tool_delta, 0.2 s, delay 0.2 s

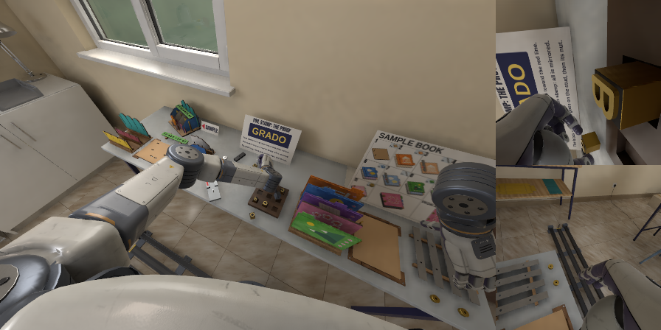R 467 420 97, 31 92 25, 34 14 -93, 96, tips 15 -12 123, 21 106 124, 4 106 125, -13 107 122, -28 104 102. L 41 641 534, -62 57 54, -66 0 -75, 17, tips 15 -25 124, 16 -69 125, 6 -44 74, -10 -40 66, -21 -39 60. Base. Head 10 50. Camera 1427, 0 77 64, 100 0 0

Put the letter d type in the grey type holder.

R500500500 L503500503500500500494t500496500i500507500m500501500r500500500l500500500 B500500500 E499500
